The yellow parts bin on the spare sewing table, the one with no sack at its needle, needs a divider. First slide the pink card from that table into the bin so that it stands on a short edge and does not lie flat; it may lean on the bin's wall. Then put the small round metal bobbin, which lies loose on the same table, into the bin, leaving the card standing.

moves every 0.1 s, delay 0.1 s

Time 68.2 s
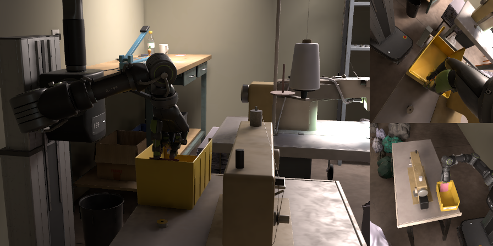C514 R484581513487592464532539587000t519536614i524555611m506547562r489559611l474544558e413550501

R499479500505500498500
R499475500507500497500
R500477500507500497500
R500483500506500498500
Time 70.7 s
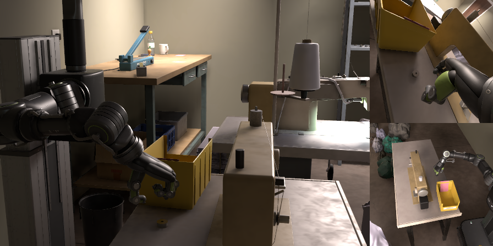C514 R483598474498600499592502538026t518522597i519578597m506550570r488547564l474544558e397558502

R500521501
R500511501500501499500
hold
hold
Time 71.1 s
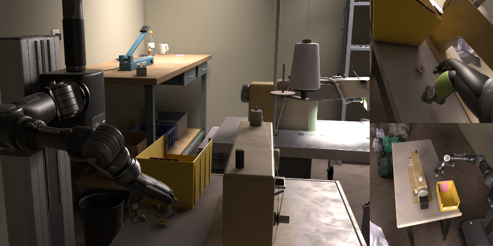C514 R483607474500600500595501532026t518522597i519578597m506550570r488547564l474544558e395559502

hold
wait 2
R503501510500501500500
R506503518500502500500
R508506526500502500500
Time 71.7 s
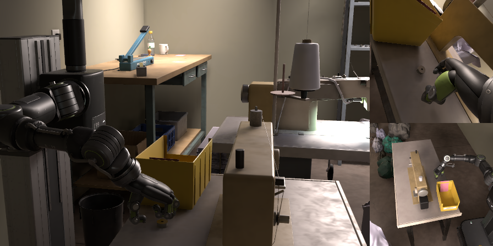C514 R483607475500600500595500532026t518522597i519578597m506550570r488547564l474544558e394559502

R509509526500502500500
R506513518500502500500
R503516509
R500515503
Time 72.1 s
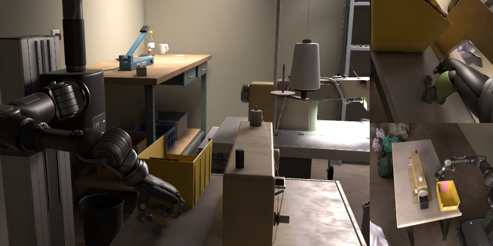C514 R486611483500600500596500529026t518522597i519578597m506550570r488547564l474544558e392560503

R500511501
R500506500
hold
hold
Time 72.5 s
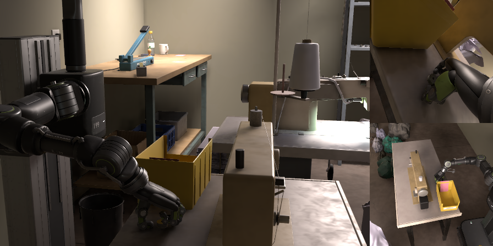C514 R486615484500600500596500529026t518522597i519578597m506550570r488547564l474544558e393560503

Rt500502501i500498501
Rt500505501i501496501
hold
Rt500504500i501495500
R500502501i500495500
Rt500502500i500495500
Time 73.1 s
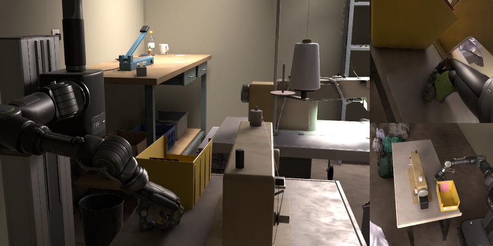C514 R486615484500600500596500529020t519526597i520574598m506550570r488547564l474544558e393560503

Rt500502500i500495500
Rt500503500i501495499
Rt500504500i501495499
Rt500501501i500499500
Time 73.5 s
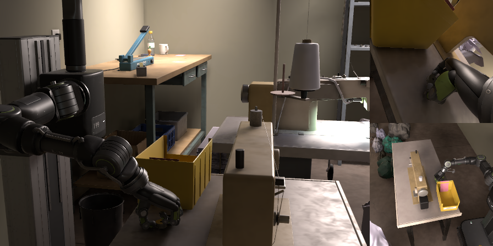C514 R486615484500600500596500529015t519528597i521569597m506550570r488547564l474544558e393560503

Rt500502500i500498500r500500499l500500499
Rt500504498i500496498m500500498r500500498l500500498
Rt501505498i501494497m500500497
R500500501r500500498l501500498
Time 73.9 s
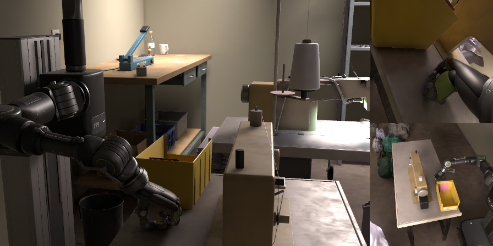C514 R486615484500600500596500529012t519530597i521567597m506550570r488547563l474544557e393560503

R500498501t500503499m500500497r500500498l501500498
R500494501i501494498r500500498
R500489501m500500497r500500498l500500498
R500481501
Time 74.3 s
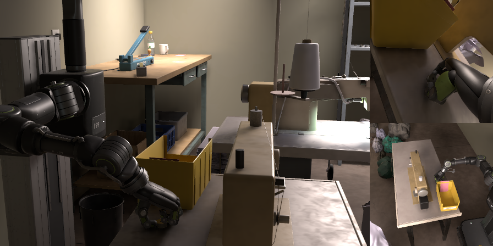C514 R486615484500600500596500529011t519531597i521568597m506550566r488547560l475544555e392560503

R500476501m500500498r500500498l500500498e498495499
R501477500m500500498r500500498l500500498
R500483501
R500490501m500500498r500500498
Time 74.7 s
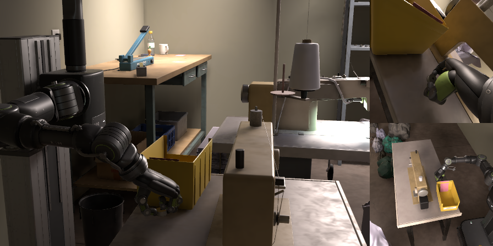C514 R486607484500600500596500529011t519531597i521568597m506550563r488547558l475544553e392559503

R500495501
hold
hold
hold
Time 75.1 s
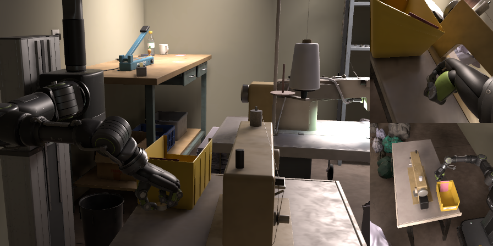C514 R486604484500600500596500529011t519531597i521568597m506550562r488547556l475544552e392559503

R500489501500502501500
R500477502500504503500
R500461504500506505500
R500451506500508507500
R500446512500510509500
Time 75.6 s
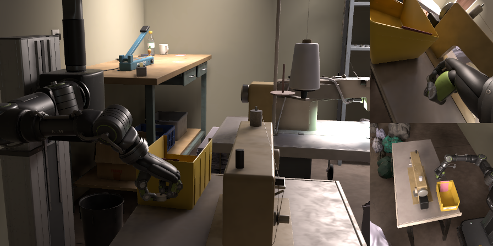C514 R486597484497600500597503525011t519531597i521568597m506550562r488547556l475544552e393558503

R501449519500512510500
R502459530499512510500
R503469539499513510500
R505480548500512510500
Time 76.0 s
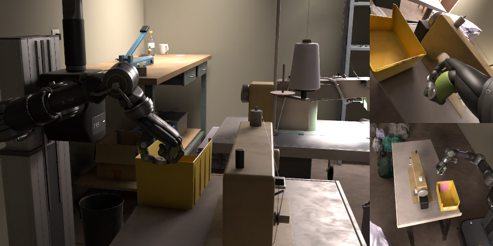C514 R486579489486599501598514512011t519531597i521568597m506550562r488547556l475544552e398556502

R507488553500511510500
R509494556500510509500
R509497556500510508500
R509500555501509507500
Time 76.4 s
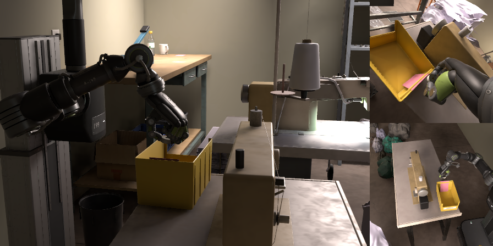C514 R488572511473596504596528494011t519531597i521568597m506550562r488547556l475544552e406552501

R509501556501509507500
R509504555500508507500
R509506555500507506500e535491506
R509511554500506505500
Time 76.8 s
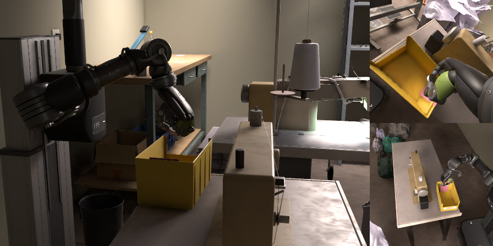C514 R491572532464593508591537483011t519531597i521568597m506550562r488547556l475544552e417547501

R508514551501505503500
R506513543501503502500
R504510532501502501500
R503505518
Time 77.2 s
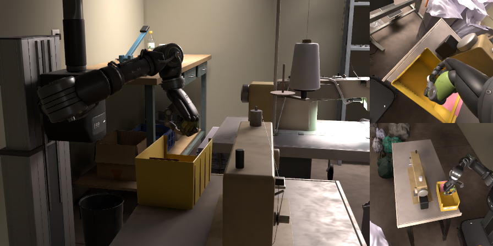C514 R494577552460591511588542477011t519531597i521568597m506550562r488547556l475544552e430544505

hold
R500500501500500500500
hold
hold
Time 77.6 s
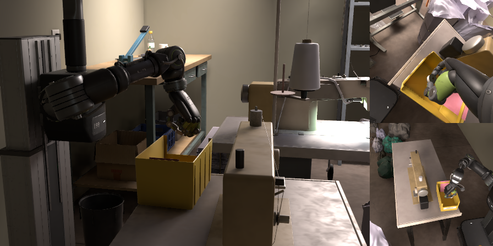C514 R495579556459591511587542476011t519531597i521568597m506550562r488547556l475544552e433544506

R500509501
R500521501
R500537501
R500546501e497516496
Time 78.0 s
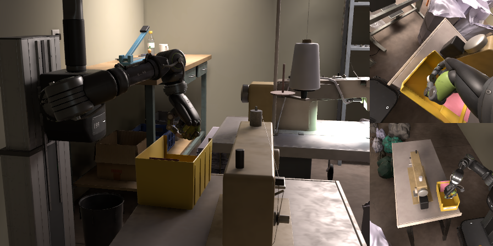C514 R495582556459591511587542476011t519531597i521568597m506550562r488547556l475544552e432545506

R499550501e497518496
R499549501e498518497
R499542501
R500534501
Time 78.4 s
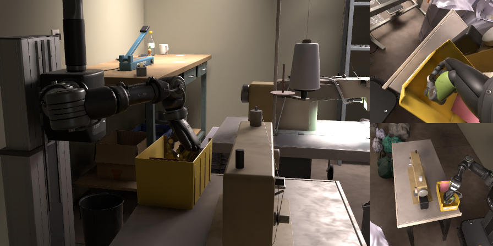C514 R495599556459590511587543476011t519531597i521568597m506550562r488547556l475544552e431551504

R500522501
R500513501
hold
hold
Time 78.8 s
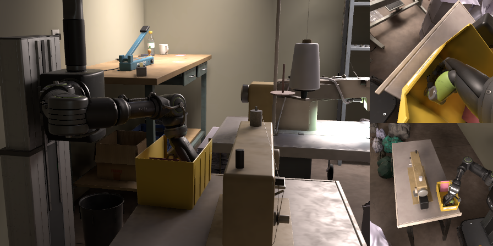C514 R495611556459591511587542476011t519531597i521568597m506550562r488547556l475544552e432554504

hold
Rt500501499i500497499
Rt500499500i500499500
Ri500501500
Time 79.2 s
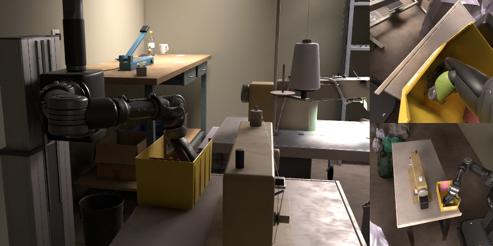C514 R495611556459591511588542476012t519531597i521568598m506550562r488547556l475544552e431554504

Rt500498500i500502500
Rt500498500i500503500
Rt500497499i499503500
Rt500495500i499507500m500500503r500500502l500500502
Rt500497500i499508500m500499506
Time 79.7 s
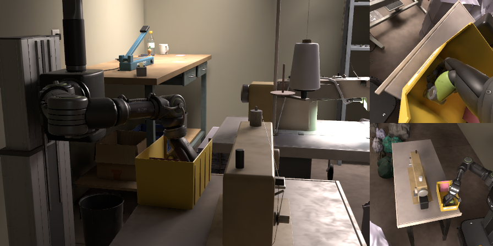C514 R495611556459591511588542476015t519529597i521569597m506550562r488547556l475544552e431554504

Rm500499506r500500505l500499503
Ri499505501m500501505r500500503l499501503
R500499501i499504501m500501503l500500503
R500496501m500501502r500500503l500500503
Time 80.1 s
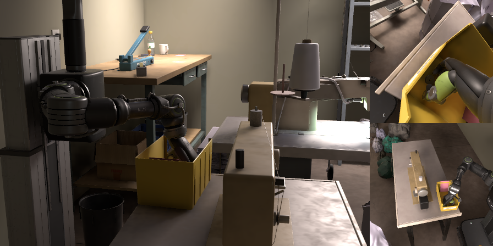C514 R495611556460591511588542476021t519525597i520575597m506549568r488546560l474543555e431554504

R500488500l500500502
R500477501i500499500m500500501
R500465501i500497500
R500455501
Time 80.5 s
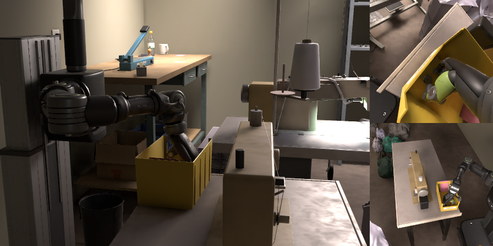C514 R495607556459591511588542476023t519525597i519578598m506550570r488546563l474544558e431552504

R500448501t500501500
R500446501e505487504
R500445501
R500447501
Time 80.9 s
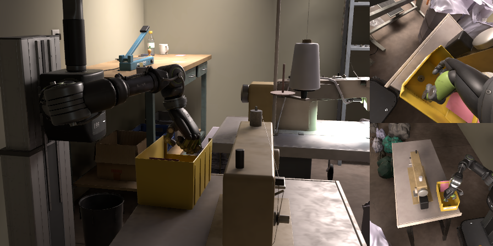C514 R495588556460591511588542476021t519526597i520576598m506550570r488546563l474544558e432547505

R500452501
R499461501
R499476501
R500488501
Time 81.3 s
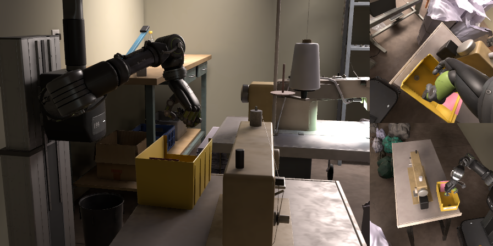C514 R495570556460591511588542476021t519526597i520575598m506550570r488546563l474544558e434541507

hold
R500499501
hold
hold
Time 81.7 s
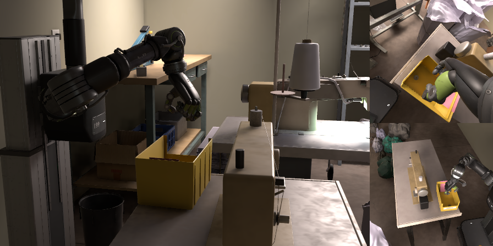C514 R495567556459591511587542476021t519526597i520575598m506550570r488546563l474544558e434539508

hold
hold
hold
hold
